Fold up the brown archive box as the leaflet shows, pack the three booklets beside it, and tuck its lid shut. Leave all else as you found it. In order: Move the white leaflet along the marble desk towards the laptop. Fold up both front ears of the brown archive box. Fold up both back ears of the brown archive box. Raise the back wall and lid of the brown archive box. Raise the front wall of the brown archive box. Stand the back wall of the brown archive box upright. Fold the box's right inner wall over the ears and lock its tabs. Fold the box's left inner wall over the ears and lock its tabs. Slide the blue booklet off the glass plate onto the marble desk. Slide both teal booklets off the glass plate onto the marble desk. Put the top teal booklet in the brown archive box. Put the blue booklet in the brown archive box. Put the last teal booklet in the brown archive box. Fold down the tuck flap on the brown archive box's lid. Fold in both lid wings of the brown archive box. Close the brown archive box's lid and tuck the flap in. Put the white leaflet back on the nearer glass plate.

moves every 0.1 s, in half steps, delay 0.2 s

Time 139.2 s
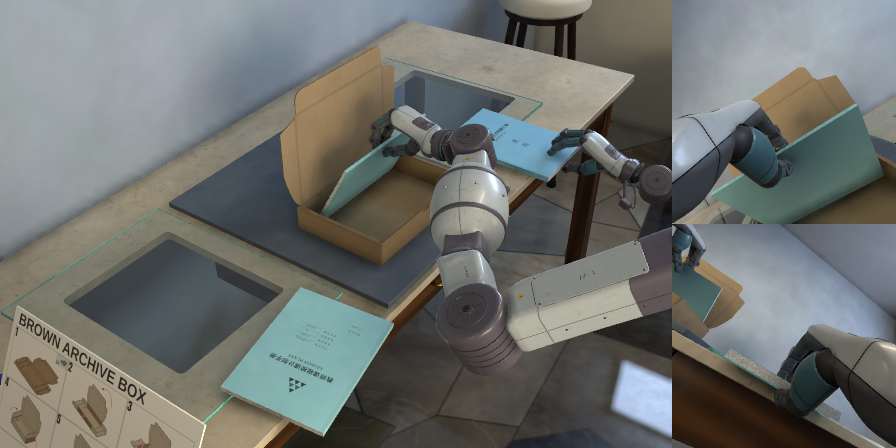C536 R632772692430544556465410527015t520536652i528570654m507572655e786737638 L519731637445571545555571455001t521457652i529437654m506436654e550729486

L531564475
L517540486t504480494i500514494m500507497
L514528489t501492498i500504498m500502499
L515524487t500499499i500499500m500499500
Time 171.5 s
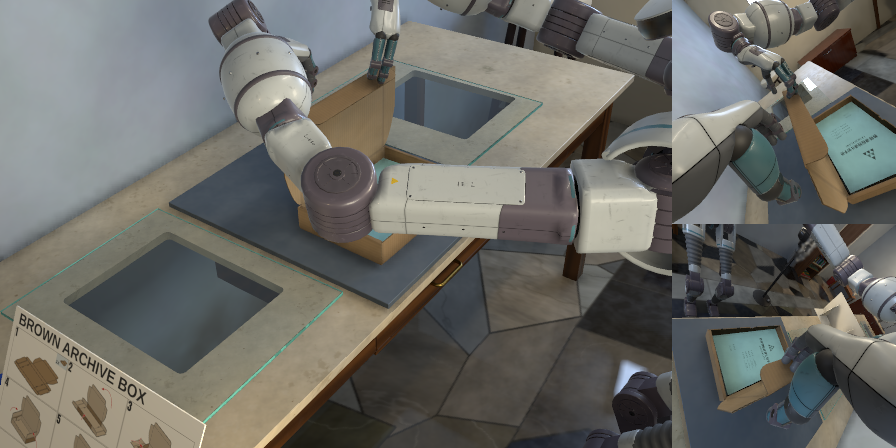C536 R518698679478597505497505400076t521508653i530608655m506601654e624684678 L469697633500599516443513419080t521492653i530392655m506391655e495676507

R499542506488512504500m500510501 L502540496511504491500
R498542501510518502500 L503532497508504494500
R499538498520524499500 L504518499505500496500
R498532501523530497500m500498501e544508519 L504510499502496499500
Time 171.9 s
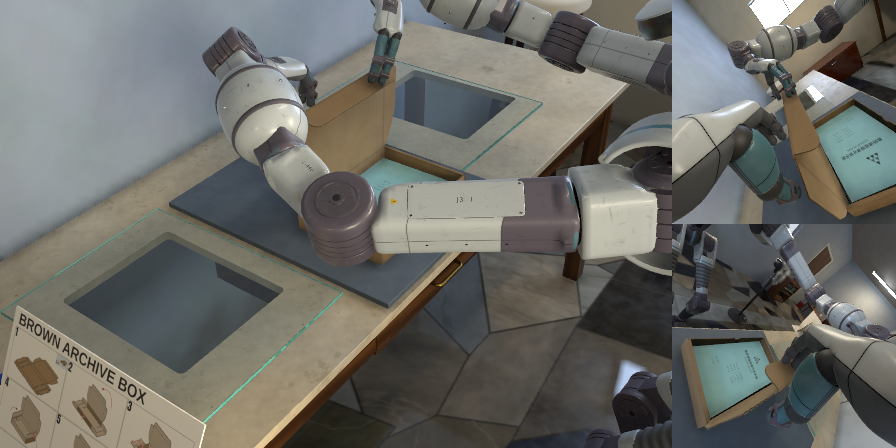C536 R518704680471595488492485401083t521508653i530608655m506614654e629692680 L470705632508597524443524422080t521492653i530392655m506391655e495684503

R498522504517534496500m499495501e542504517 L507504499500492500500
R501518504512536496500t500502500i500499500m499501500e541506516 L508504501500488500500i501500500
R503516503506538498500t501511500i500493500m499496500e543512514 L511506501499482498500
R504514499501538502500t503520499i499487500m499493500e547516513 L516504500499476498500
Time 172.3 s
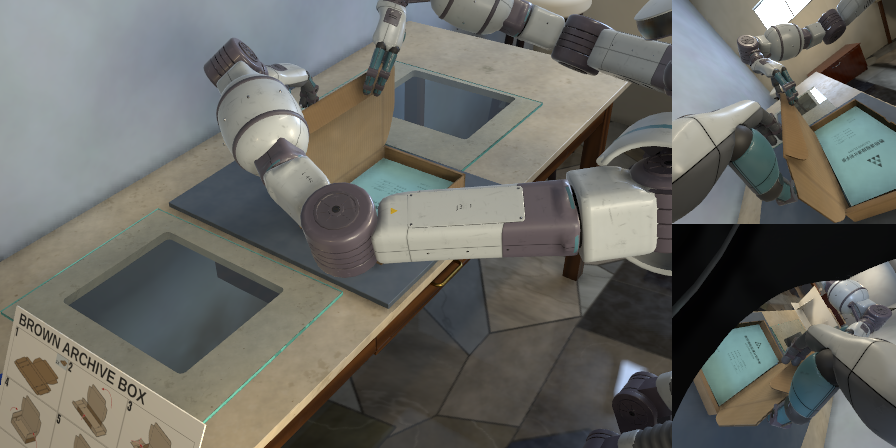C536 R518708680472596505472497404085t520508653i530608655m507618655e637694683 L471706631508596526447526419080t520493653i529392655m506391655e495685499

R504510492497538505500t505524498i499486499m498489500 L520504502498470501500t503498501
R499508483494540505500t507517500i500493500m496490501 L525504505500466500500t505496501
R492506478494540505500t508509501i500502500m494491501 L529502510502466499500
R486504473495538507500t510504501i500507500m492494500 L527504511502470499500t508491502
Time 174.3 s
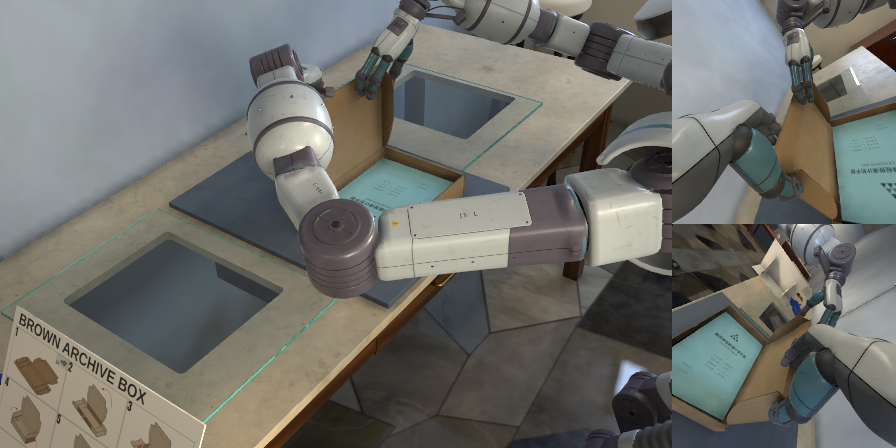C536 R519708674472595513437491423078t520509653i530603655m508611654e651700686 L478707632499597526479525406078t526490654i529391654m506391655e494683485

R565510463480466516500 L558518458511516504500t499496500
R565522460484466513500t500508500i500498500m500499500e549540496 L560526456512516506500t499495500
R562534460489468506500t499514500i500494500m500497500e543530496 L563534457513514507500t498494500
R554536461496472501500t500521499i500490499m500495500 L557536462512510508500
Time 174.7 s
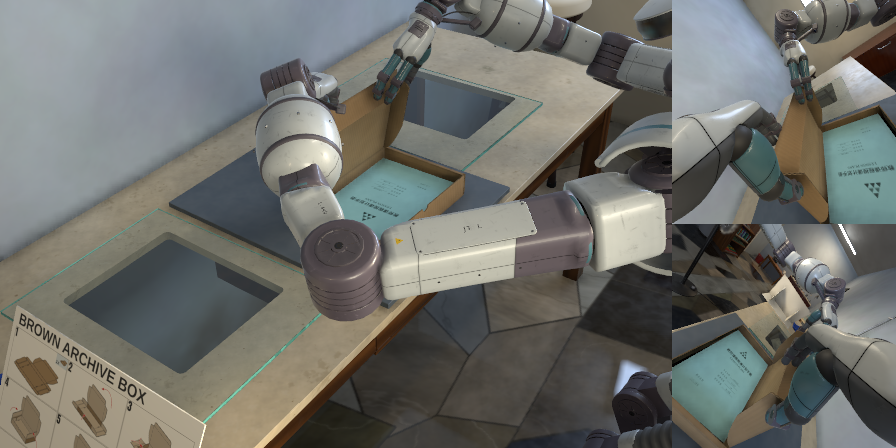C536 R531710666460591495458476412085t522506653i530606655m506617654e662709685 L488710624499594533470532410082t525493653i529391654m506391655e496688472

R529524476 L532524479t498492501
Rt499499500i500508500m500495500 Lt497491501
R496502495497498497500t498498500 L504506505i502501501
Rt498497500 Lt497489500
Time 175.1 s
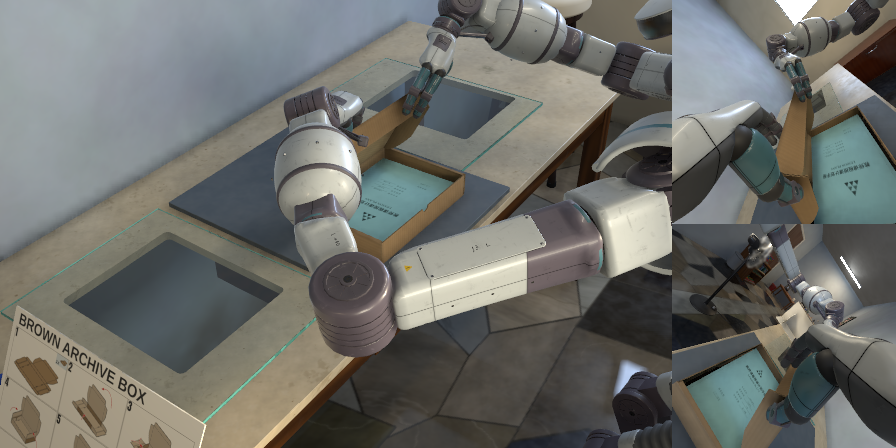C536 R540715660460591488471474408075t523510653i530597654m506612654e667712685 L497714617497592540464536414082t524495653i530392654m506391655e499691464

Lt498494500i501502501
Rt498502500 L504506505t499494500i500505500m500502500
Rt497504500 Lt499490500i500508499m500503499
R500502503500500500500m499499500 L498502501500500500500t499486500i500510499m500504499
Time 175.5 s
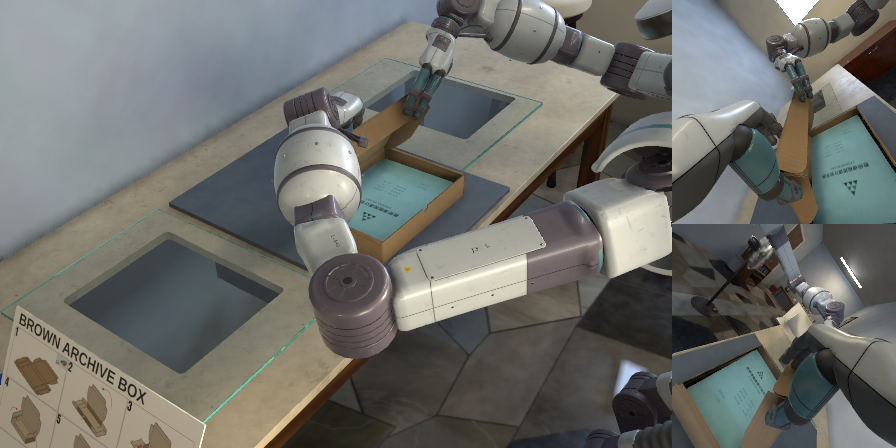C536 R540715659461591487472474408084t522504653i530608655m506609654e666712685 L496714617497592540464536414082t522494653i530391655m506391655e499691464

Rt497505500 Li501509500
Rm499498500 Lt500485500i501510500m500503500
Rt498505500m500497500 Lm500503500
Rt498506501
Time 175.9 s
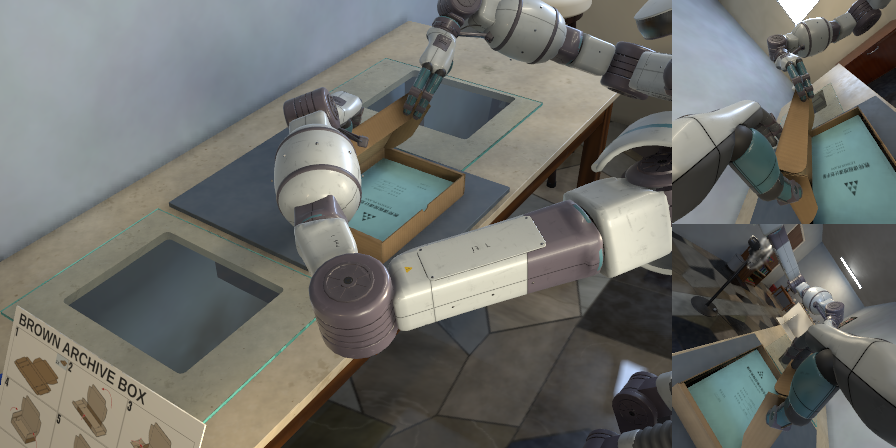C536 R540715660461591487472474408083t521505653i530608655m505610654e666712685 L496714617497592540465537414077t522493653i529394654m506396654e499691464

R505512491502496499500 L515512496500504503500t499491500i501507500m500499500
R521528475503488497500t498507501m500497500 L534528485503510507500t499493500i501505500
R533546465506484495500 L547546475508512509500t499495500i501504500m500498500
R540560460509484492500t498507500 L550558470506512508500t499495500i501502500m500498500
R538570461514486491500m500501500 L546568468502512506500
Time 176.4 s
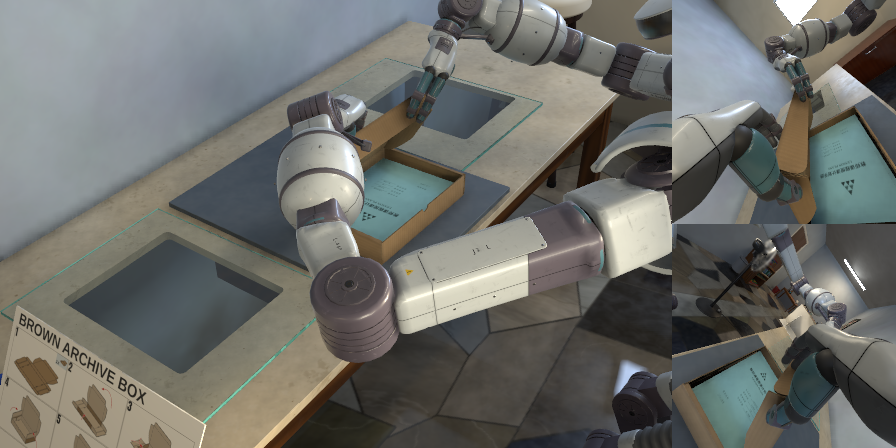C536 R543719657462592487476476406082t522506654i530608655m506607654e668714685 L500717614496591542461537416079t522495653i528396654m506396654e500693459

R535578467515488490500t497508500e522508498 L538574471499512506500t499495500e514516470
R531574475516488492500t497508499 L529570476497510505500i501500501
R529568484516490492500 L519564476495508504500
R526560494515494493500 L508558475496506501500t499496500
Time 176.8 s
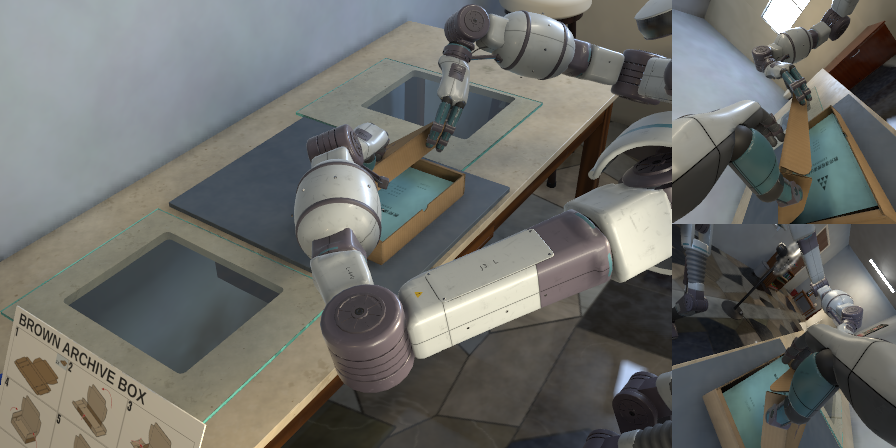C536 R552733650469595494484488402081t522507654i530608655m506609654e674716684 L509731607495589545453537420080t522496653i529396654m506395654e504697451

R523550502513496494500 L501550476496506501500
R519540505511498494500 L498540478497506503500m500499501
R515536503509500495500t499502500 L496536483497506503500i501499500m500497501
R511536504509500498500t501496501m500498500 L497536484497508503500
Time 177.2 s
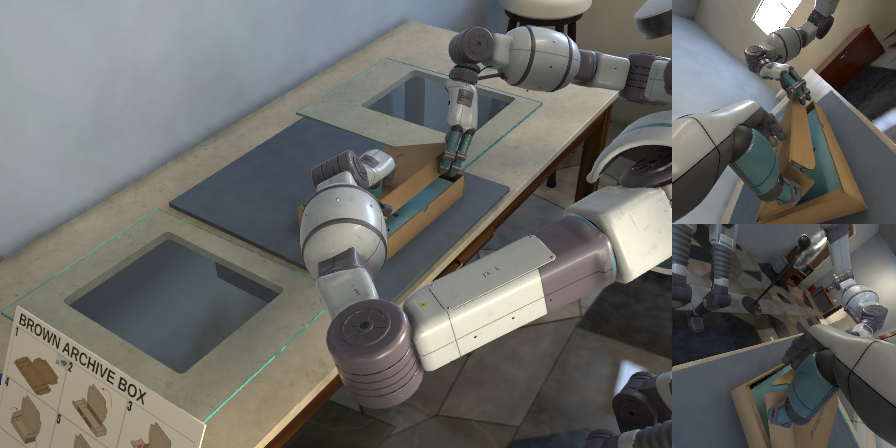C536 R558746649473596502488499401076t520512653i530608655m506609654e677717683 L511742602496590543449535421078t521492653i529392655m506395654e506700447

R507528505506500498500t502495501 L498528488m500498500
R504512505t502495500 L499514496i501502500
R501502502
R500500500m500497500 L500500500500500500500i501504500
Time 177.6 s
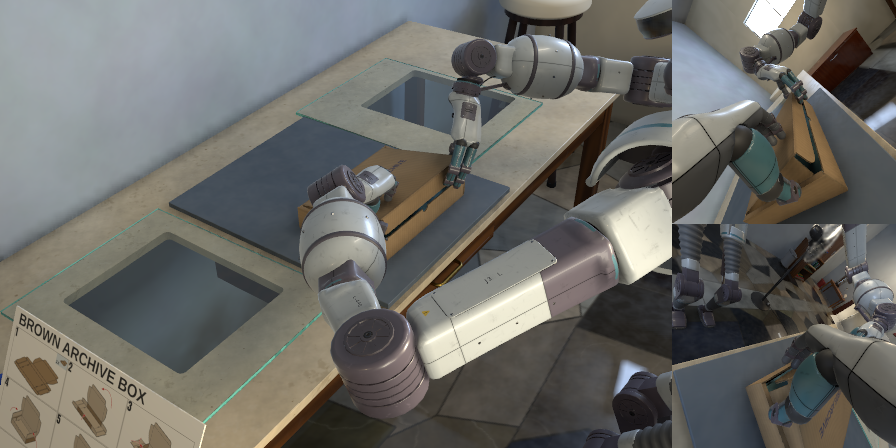C536 R560752650475597507489504401079t521509654i530608655m506610655e679718683 L511748599496590543446534423081t521492653i529389655m506392655e507702446

R501504502 L499504498i501504500
R504510505503500500500 L499510496498502501500i501504500
R504510505m499497500 L499510496i501505500
hold
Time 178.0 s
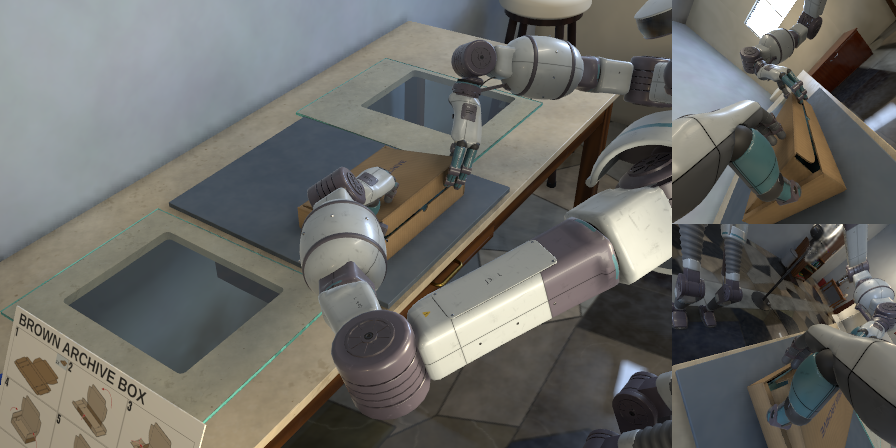C536 R560753650475597507489505401080t521508653i530608655m506609655e679719683 L510748599497590543446535423081t521492653i530390654m506392655e507703446

hold
R524484498 L497508497494502502500
R552464497 L495512494491504505500
R568444507m500500499 L498514494492504506500i500504501
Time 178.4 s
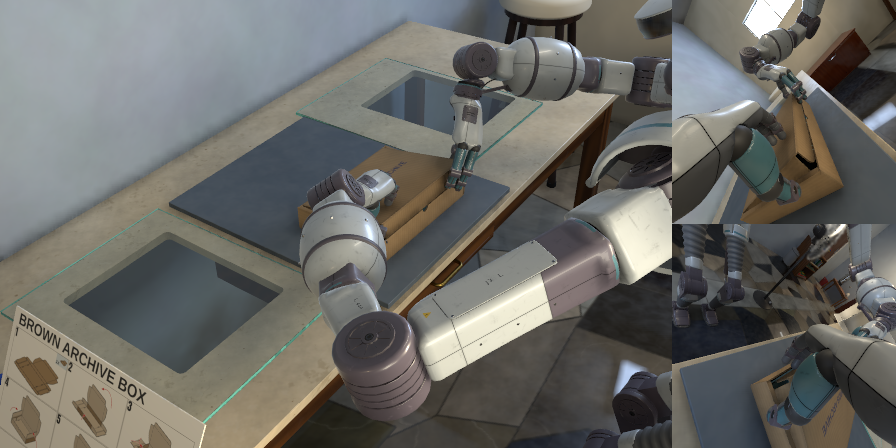C536 R561753650475597508489506401080t521508653i530608655m505608655e682718683 L510749599496591542445534423080t521492653i530391654m506392655e507703446

R569432518500500500500m501501500 L499516496492504506500
R570424526m501502500 L502522499491504508500
R570422528 L501526502491504508500i500503500
R568422530m500501500e563444508 L503528503492504506500
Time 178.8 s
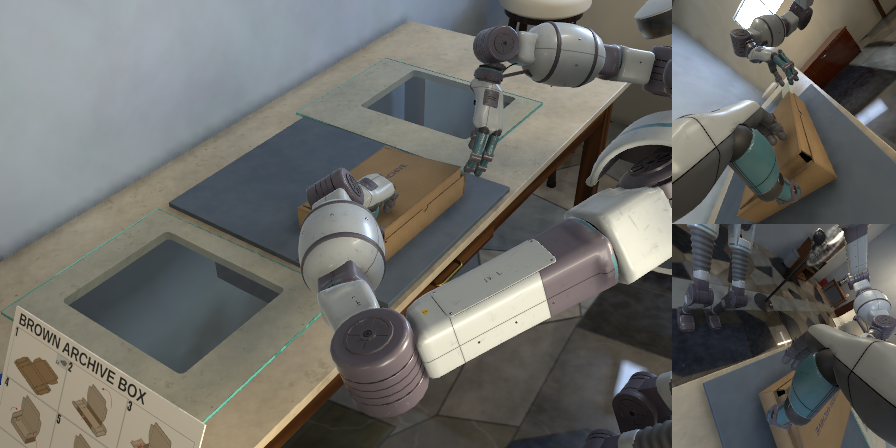C536 R576740653475596509489506401080t521508653i530608655m506607654e695710686 L510753597494593537442527423079t521492653i530392655m506392655e506702448

R564428528 L501526502492504506500
R541454516 L500518500
R515484506 L500512500497502503500i500502500
Li501502500
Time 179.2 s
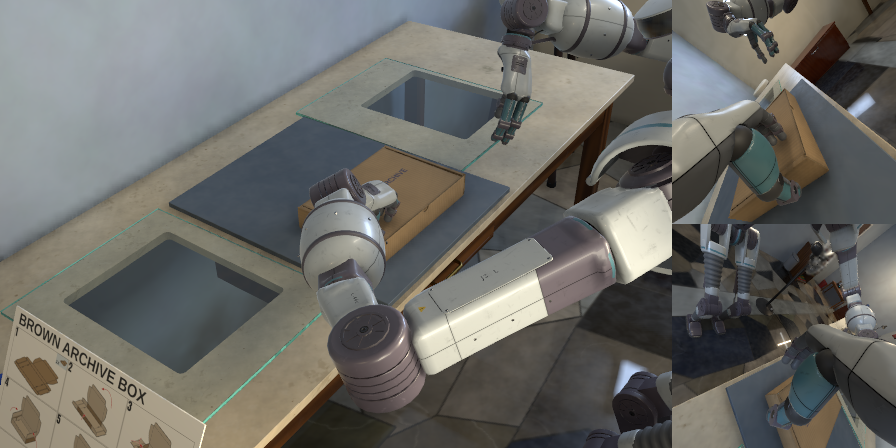C536 R590724658474596509488506401080t521508653i530608655m506608654e707700686 L510757597491594533438521424079t521492653i529393655m506392655e506703451

hold
Li502502500
hold
hold
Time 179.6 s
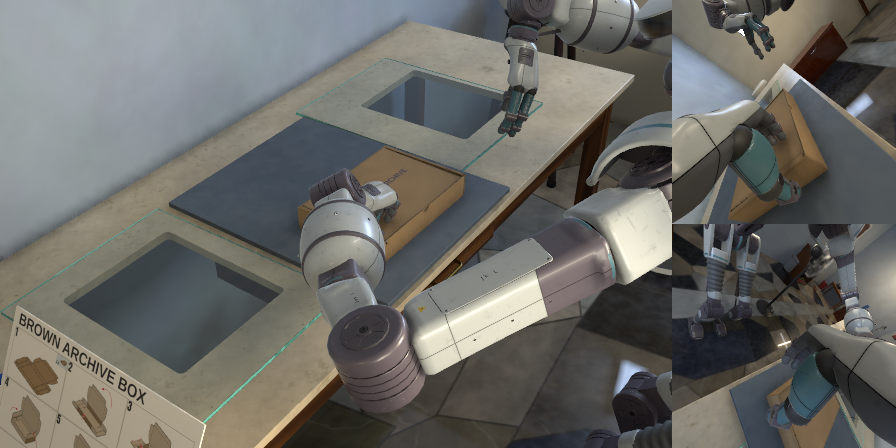C536 R590723658475596509489506401080t521508653i530608655m506608654e707700686 L510757597491594533438521424079t521492653i529392654m506392655e506703451

hold
Li502502501
R497502503 Li503501501
hold
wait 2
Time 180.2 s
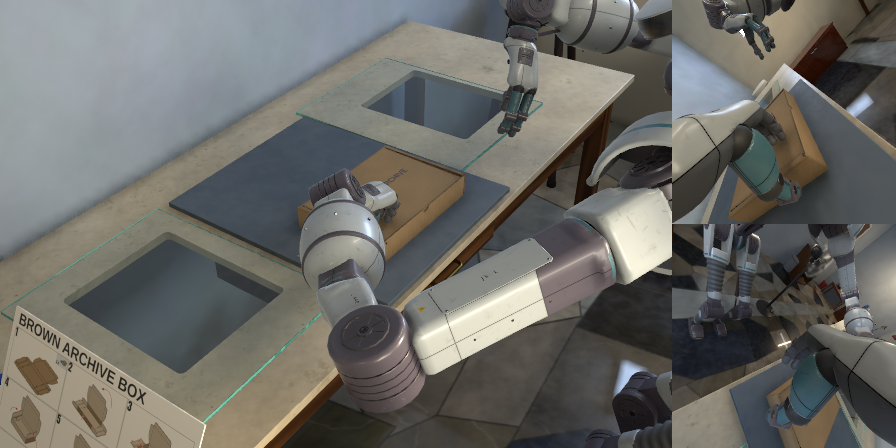C536 R590724659475596509489506401080t521508653i530608655m506608654e707700686 L510757597491594533438521424079t521492653i529392655m506392655e506703450

L496480495496498501500
L488448489496494501500t500497500i501502500m500502500e495470491
L464424472497482497500t500494501i499505500m500505500e501452466
L445420452498468488500t500491501i498508500m500508500e510446446
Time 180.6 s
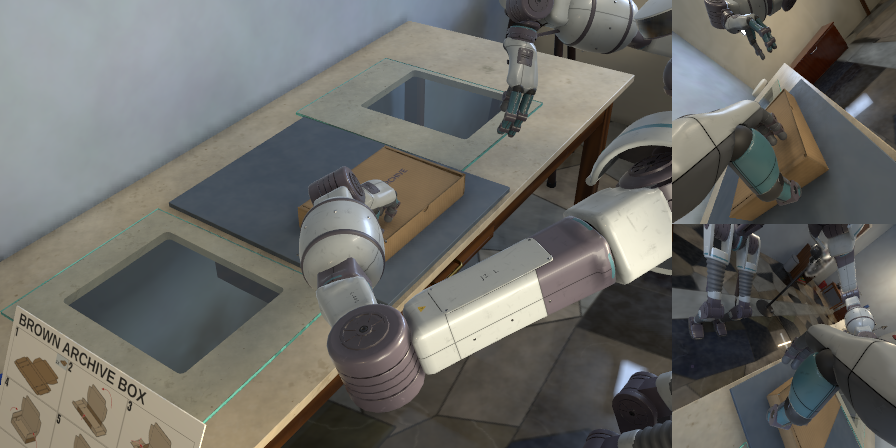C536 R590724659475596509489506401080t521508653i530608655m506608654e707700686 L509752596491594532440520423078t521491653i531393655m506392655e505701449

L428418440499456483500t500489500i499510500m500510500
L420420436500452482500t500490500i500510500m500511500
L419420435500452482500t500491500i500511500m500511500
L419422435500450482500t500491500i500511500m500511500
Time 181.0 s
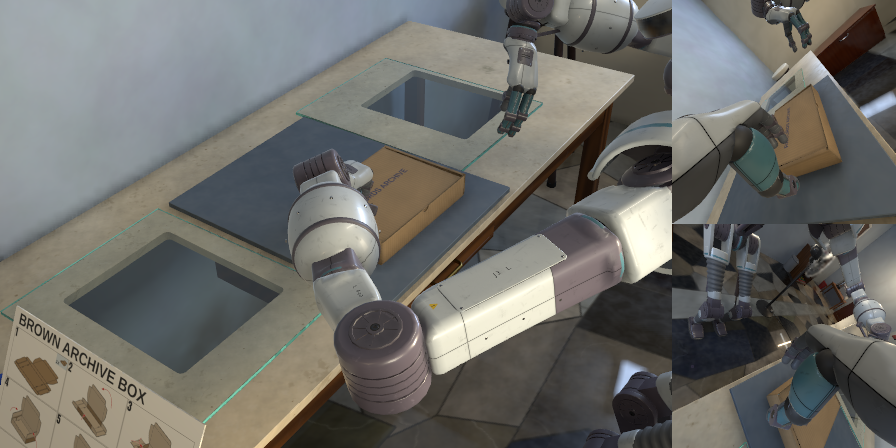C536 R590724659475596509489506401080t521508653i530608655m506608654e707700686 L494735584492596528468525408056t522480653i530404655m506403655e509690436

L420424434500450484500t500491500i500511500m500511500
L422432429500448487500t500490500i500506500m500506500
L422436427500446490500t500496500i500505500m500506500
L423444424502446493500t500496500
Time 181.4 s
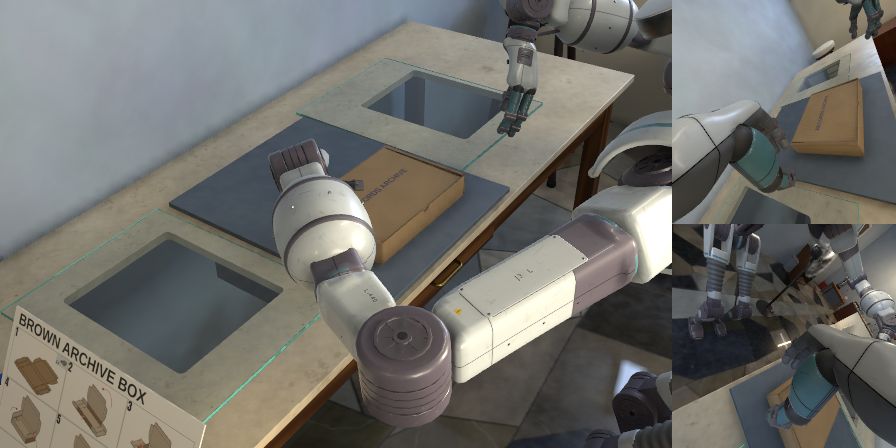C536 R590724659475596509489506401080t521508653i530608655m506608654e707700686 L476718569494596526508526404032t522469654i530417655m506416655e515681423

L426452421502444496500t500497499i500504499m500502499
L429458419499442498500t500491498i500507498m500503499
L429460419498440501500t500499500i500501500m500501500
L427462417500440503500i500498500
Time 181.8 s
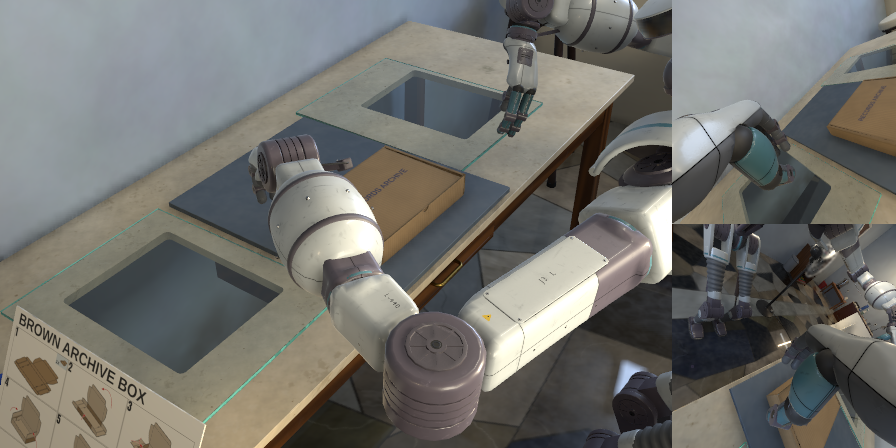C536 R590724659475596509489506401080t521508653i530608655m506608654e707700686 L460707552488597523548525416022t522464653i530422654m506419654e523674413

L426464416498440501500
L426464416498440501500t500501500i500498500
L429466419498440501500
L434470419498442501500
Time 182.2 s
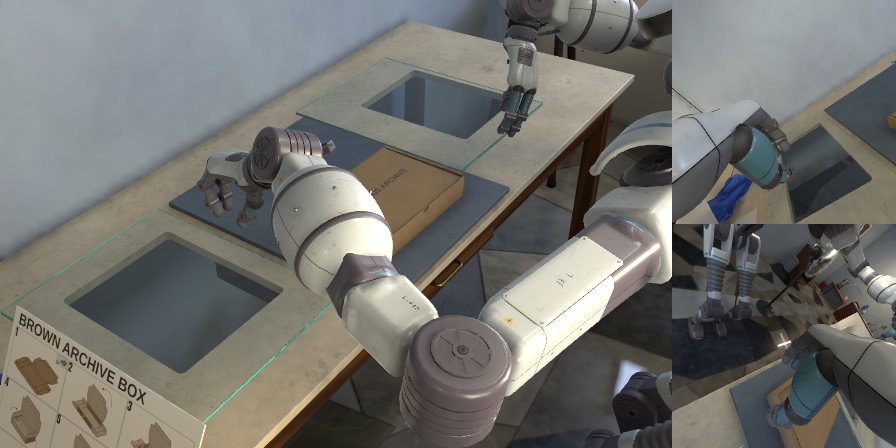C536 R590724659475596509489506401080t521508653i530608655m506608654e707700686 L443699533479597515580526446024t522464653i530420654m506420655e527671409

L439476418498442504500
L444484419497442505500e489498509
L454492421495442507500e488498510
L460498422495444507500
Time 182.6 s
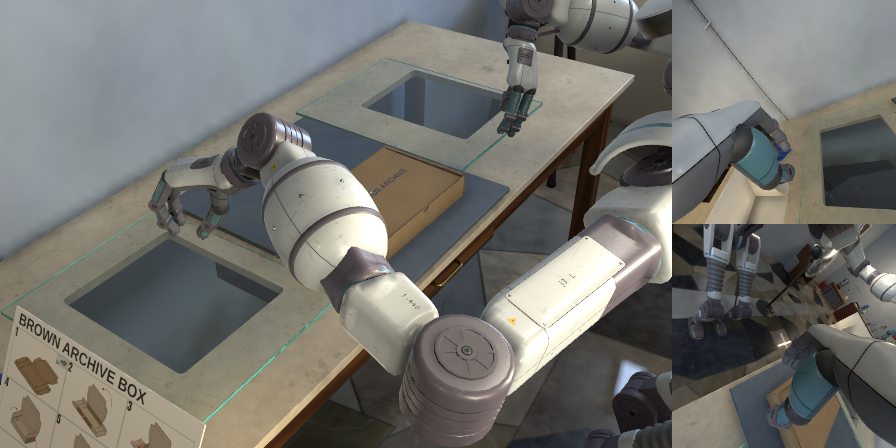C536 R590724659475596509489506401080t521508653i530608655m506608654e707700686 L430693515474596505595527485024t522464653i530420654m506420655e526671409

L467508421495444507500
L470512422495444507500
L470514422492446506500
L470512422492446506500
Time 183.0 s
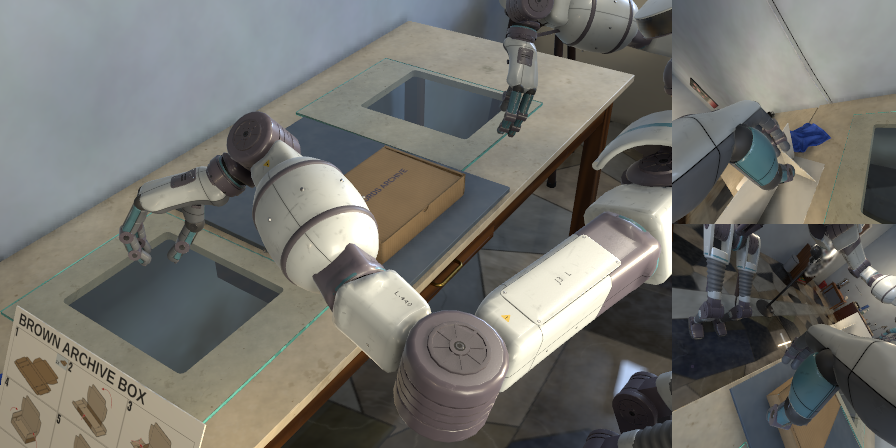C536 R590724659475596509489506401080t521508653i530608655m506608654e707700686 L422693496469595492592532524024t522464653i530420654m506420655e524671411

L470512422495444507500
L470514422495444507500
L470514422494446505500
L472512427494450505500e474510534
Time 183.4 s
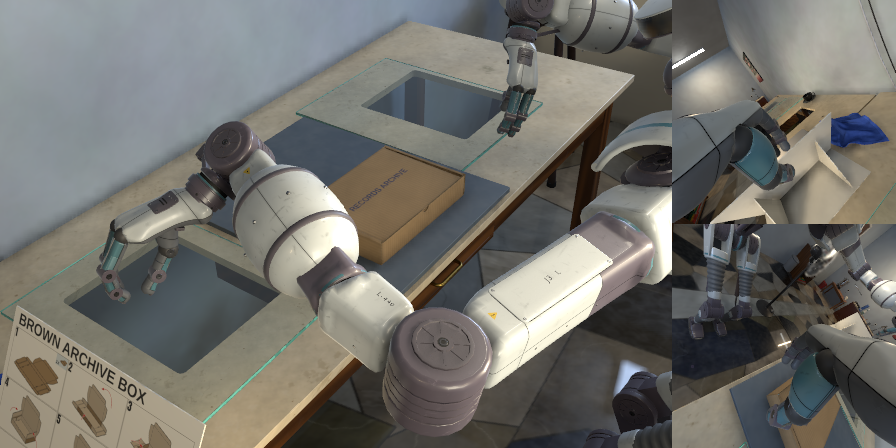C536 R590724659475596509489506401080t521508653i530608655m506608654e707700686 L416694480470593479576536554024t522464653i530420654m506420655e522673414

L483508457495468504500e484502521
L494504487496488501500
L501502502
hold
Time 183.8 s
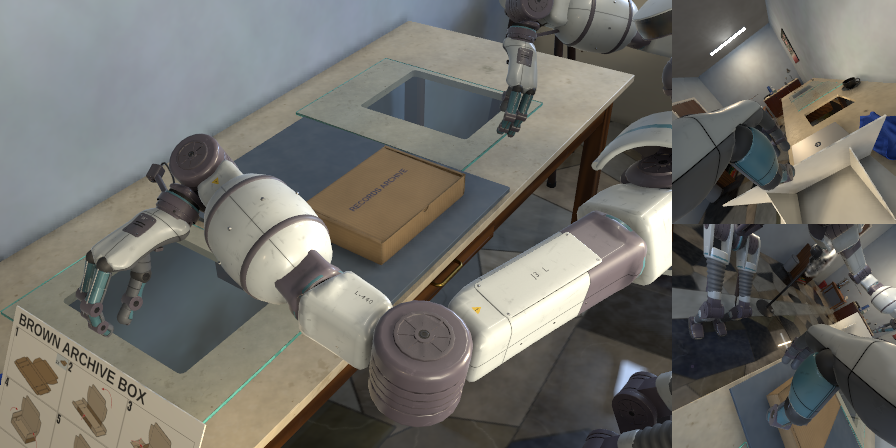C536 R590724659475596509489506401080t521508653i530608655m506608654e707700686 L411696467475592469556540573024t522464653i530420654m506420655e517675420

R500500500
hold
hold
L500502500
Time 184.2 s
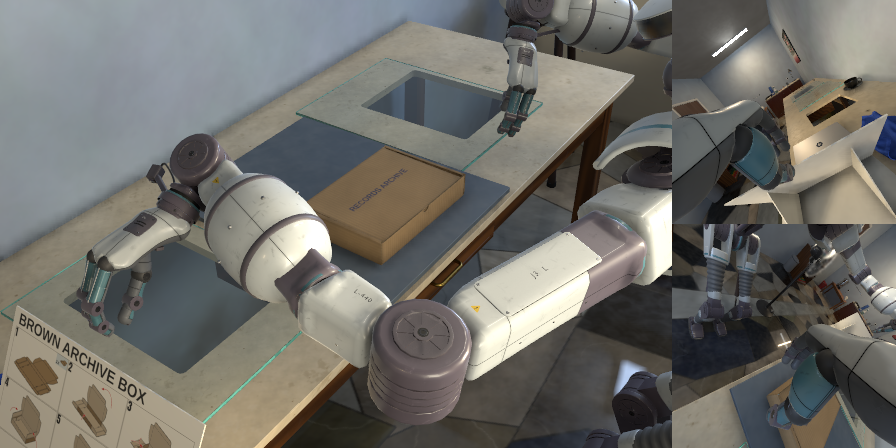C536 R590724659475596509489506401080t521508653i530608655m506608654e707700687 L411696467475591468556541573024t522464653i530420654m506420655e517675420

L500502500
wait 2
L492522491
L485542481
L481550477
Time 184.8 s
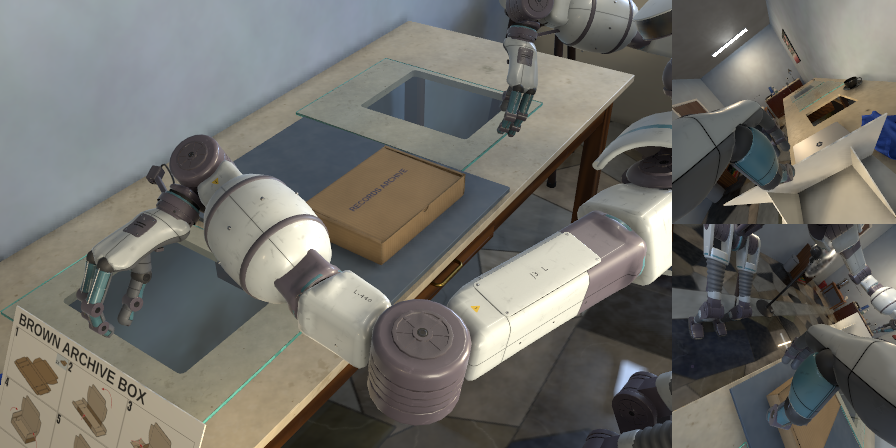C536 R590724659475596509489506401080t521508653i530608655m506608654e707700687 L411697467475591468556541572024t522464653i530420654m506420655e517675420

L482548478
L485542481
L487536484
L490532485
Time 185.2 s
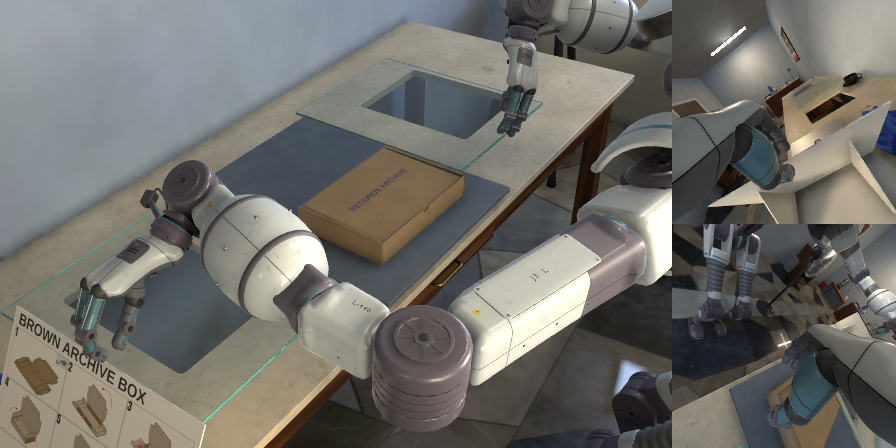C536 R590724659475596509489506401080t521508653i530608655m506608654e707700687 L407708462476591468556541573024t522464653i530420654m506420655e518677419

L490532485
L494520489
L497506497
hold
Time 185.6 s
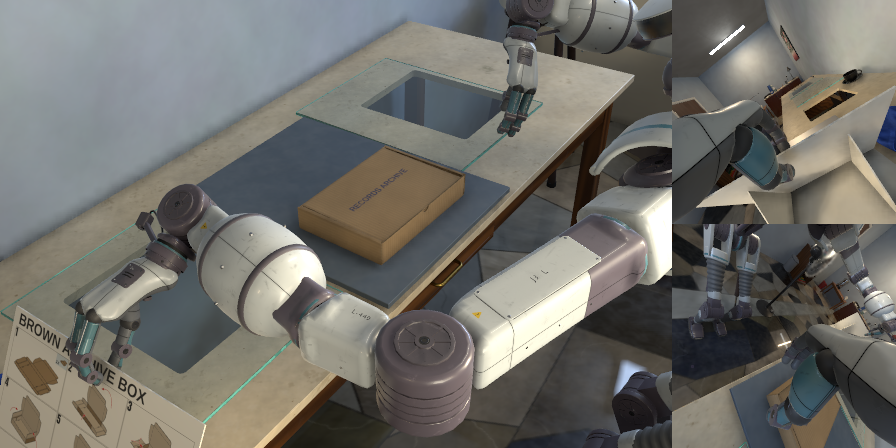C536 R590724659475596509489506401080t521508653i530608655m506608654e707700687 L405715459475591468556541573024t522464653i530420654m506420655e519678418

Lt500498500m500502500
L500500500t500495500i500504500m500505500
Lm500505500
Lt500496500i500504500m500505500
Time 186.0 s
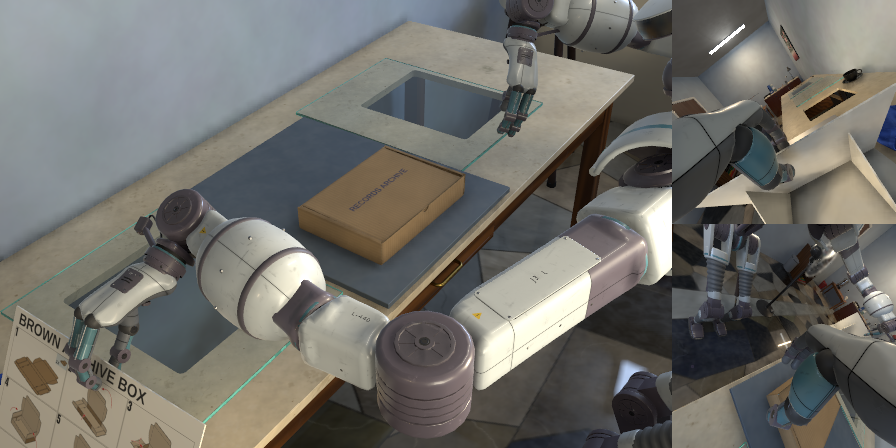C536 R590724659475596509489506401080t521508653i530608655m506608654e707700687 L405715459475591468556541572022t522463653i530420654m506421655e519678418

Lt500496500i500504500m500505500
Lt500496500i500504500m500505500
Lt500496500i500504500m500505500
Lt499496500i500504500m500501499
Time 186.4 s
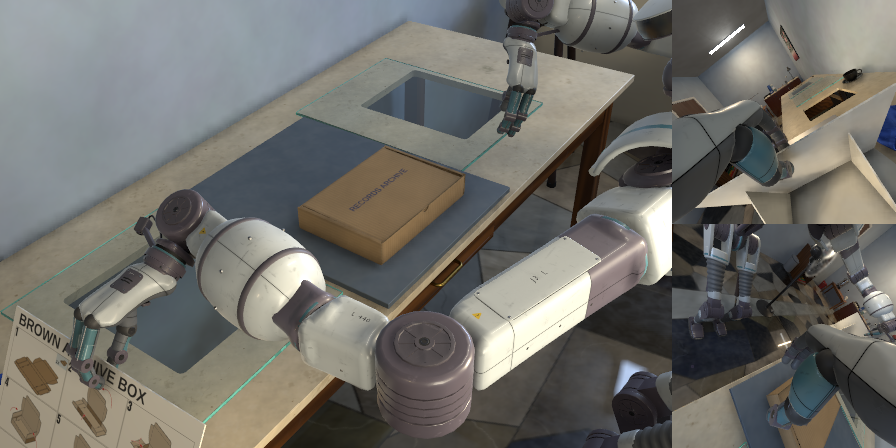C536 R590724659475596509489506401080t521508653i530608655m506608654e707700687 L405715459475591468556541572011t522458653i530425654m506428655e519678418

Lt499496500i500504500m500500499
Lt500496500i500504500
Lt500496500i500499500
Lt500500499i500501500
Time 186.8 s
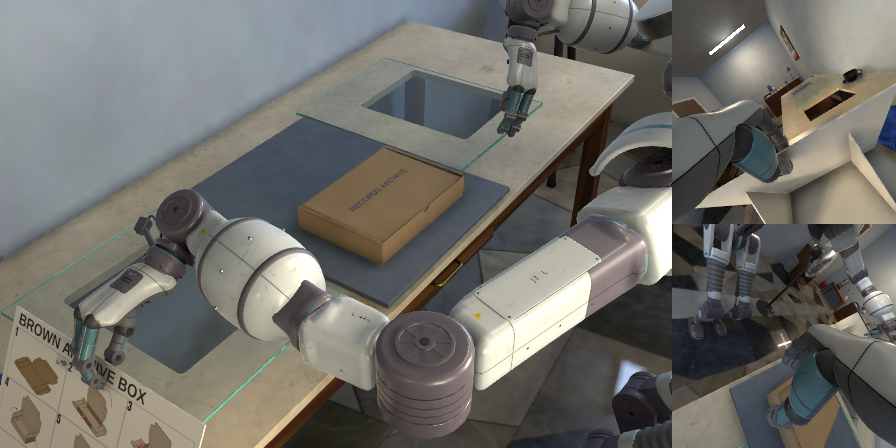C536 R590724659475596509489506401080t521508653i530608655m506608654e707700687 L405715459475591468556541572004t521453653i530429655m506428654e519678418

Lt501493497i500506498m500503499
Lt502482493i499514495m500507497
Lt503473488i499520491m501510495
Li499519492
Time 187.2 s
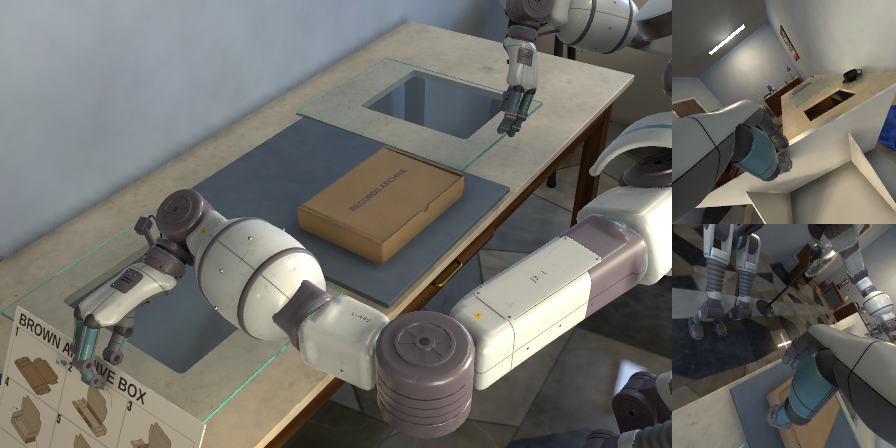C536 R590724659475596509489506401080t521508653i530608655m506608654e707700687 L405715459475591468556541572000t522449652i530430655m506430654e519678418

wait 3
L500498500
hold
L500498497
hold
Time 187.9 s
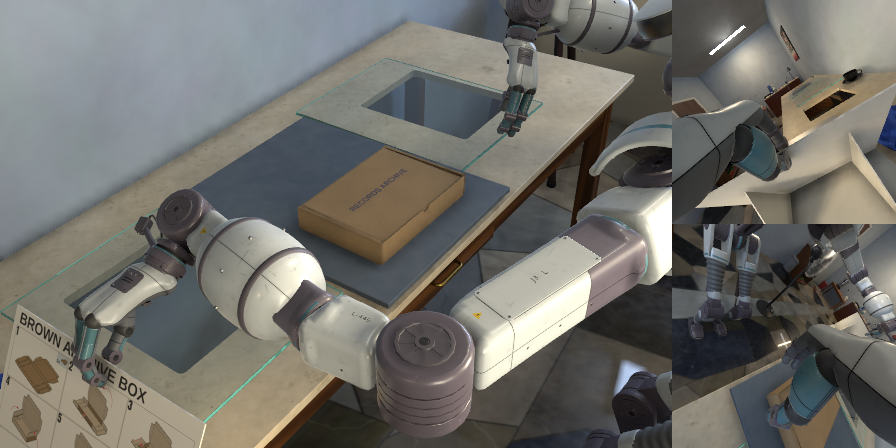C536 R590724659475596509489506401080t521508653i530608655m506608654e707700687 L405715459475591468556541572000t522448652i529431654m507430653e519678418

hold
L500500500
L492494491503500497500
L477480472508500494500
L467470457511500491500
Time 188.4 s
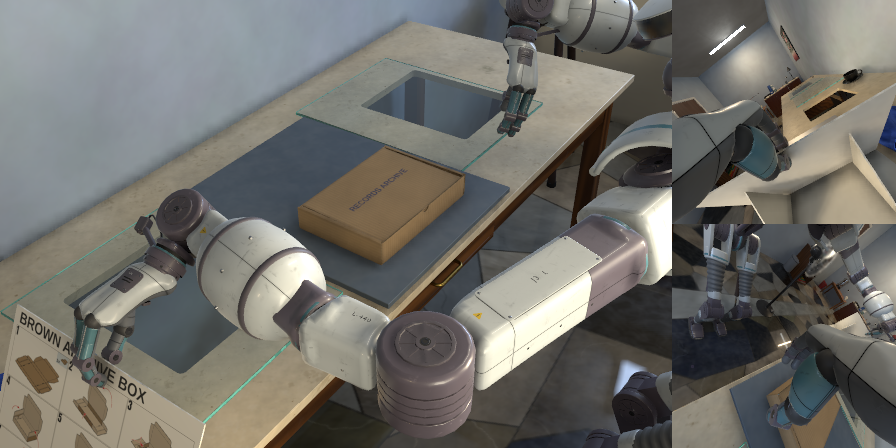C536 R590724659475596509489506401080t521508653i530608655m506608654e707700687 L405714459475591468556541572000t522448652i529431654m507430653e519678418

L464466452515500490500
L465460454514500491500
L467450457511500491500
L476442471508502494500
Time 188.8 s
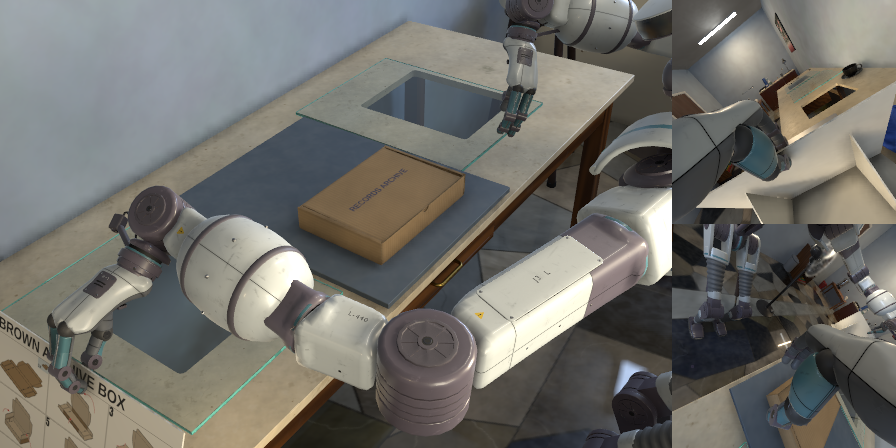C536 R590724659475596509489506401080t521508653i530608655m506608654e707700687 L398708450482595476558530576000t522448652i529431654m507430653e518676418

L487436493504508499500e494480505
L496444527501516502500
L505464560498528501500
L510486585498536501500
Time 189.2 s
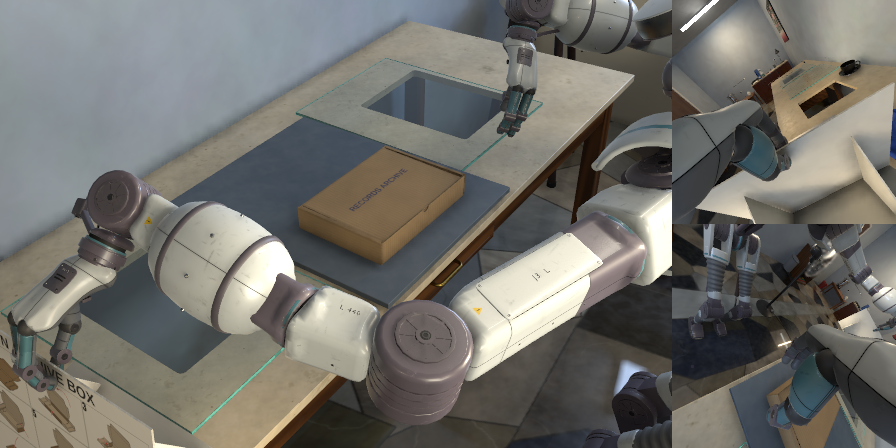C536 R590724659475596509489506401080t521508653i530608655m506608654e707700687 L393696446485597482562523575000t522448651i529431654m507430654e517673420

L510492592500538503500
L510492592501538502500
L512490591500540500500
L512490591500540500500
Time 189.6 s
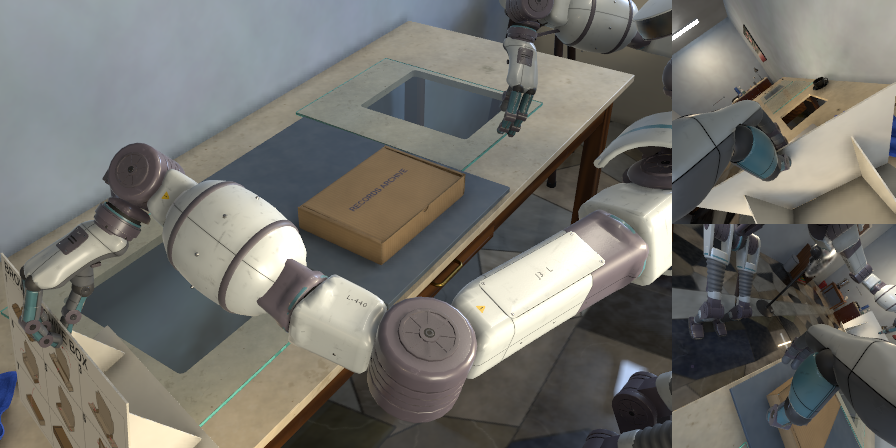C536 R590724659475596509489506401080t521508653i530608655m506608654e707700687 L395693464480597485579525556000t522448651i529431654m507430654e518673419

L512492591502540499500
L512492594502540499500
L515494594503540500500
L519496596503540500500e495496507
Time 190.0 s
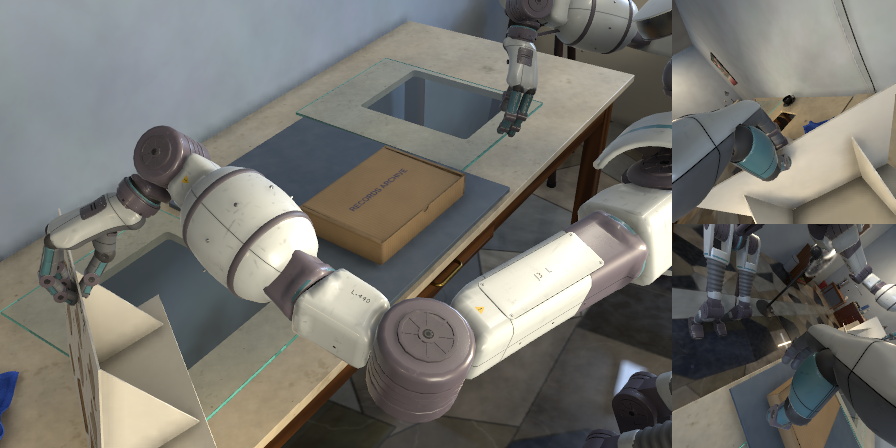C536 R590724659475596509489506401080t521508653i530608655m506608654e707700687 L397692484477597491592524530000t522448651i529431654m507430654e517674421

L525498593500538500500
L529498595500538500500
L533504597502540499500
L535504597502540499500
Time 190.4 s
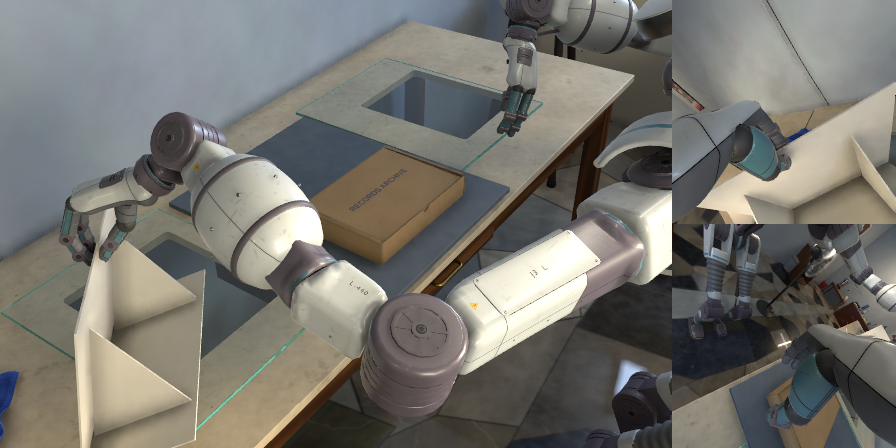C536 R590724659475596509489506401080t521508653i530608655m506608654e707700686 L402691505476597498597524502000t522448651i529431654m507430654e515674423

L535504597502540499500
L535504597502540499500
L535504597502540499500e485504525
L534504596500538497500e483500530
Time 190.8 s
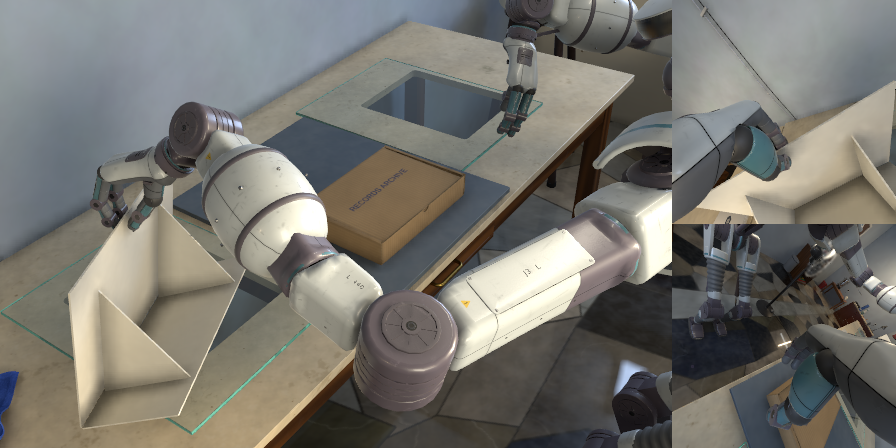C536 R590724659475596509489506401080t521508653i530608655m506608654e707700687 L409693527477597505593524473000t522448651i529431654m507430654e512676428

L533504594500538497500
L528512583502534499500
L522520562502524499500
L515530534502514499500
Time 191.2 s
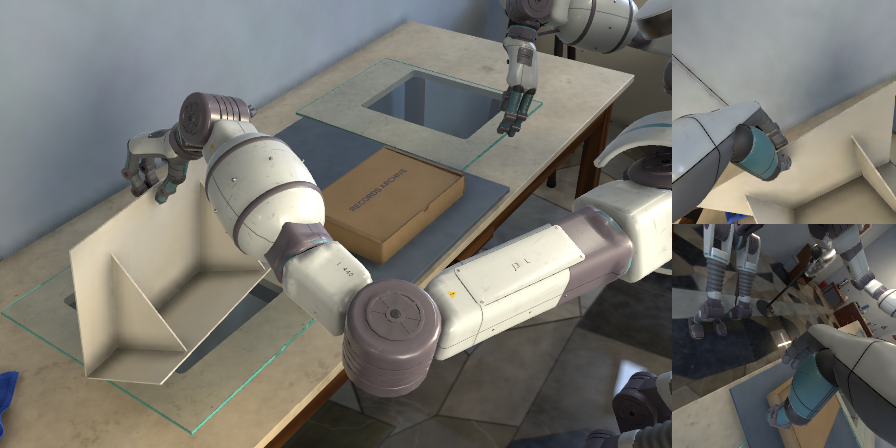C536 R590724659475596509489506401080t521508653i530608655m506608654e707700686 L417694548480597511582523448000t522448651i529431654m507430654e508677435

L510538512
L512536493501502502500
L523526481
L533520473501500502500
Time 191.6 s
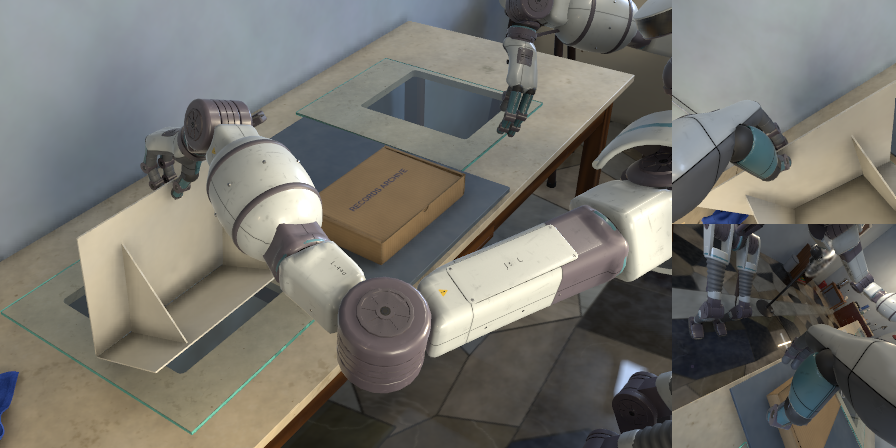C536 R590724659475596509489506401080t521508653i530608655m506608654e707700686 L420701555482597514577523441000t522448651i529431654m507430654e508680435

L536516471503500500500
L535516474503500500500
L534518475503500503500
L531522475
